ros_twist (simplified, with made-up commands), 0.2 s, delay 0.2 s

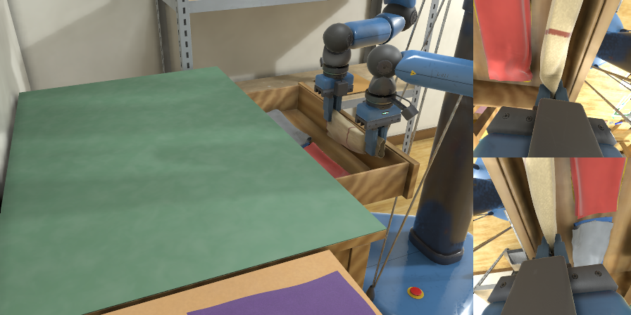R 261 -137 778, -2 0 -100, 100 -2 -2, 13. L 265 70 777, -5 0 -100, -100 2 5, 12. Base. Camera 917 842 1312, -30 -81 -50, -93 36 -2

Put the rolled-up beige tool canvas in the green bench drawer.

right_twist: {linear: {x: -0.008, y: 0.003, z: -0.022}, angular: {x: 0.00, y: 0.06, z: 0.00}}
right_gripper: {position: 0.007}
left_twist: {linear: {x: -0.011, y: 0.000, z: -0.025}, angular: {x: 0.02, y: 0.04, z: 0.00}}
left_gripper: {position: 0.006}
cmd_vel: {linear: {x: 0.000, y: 0.000}, angular: {z: 0.00}}
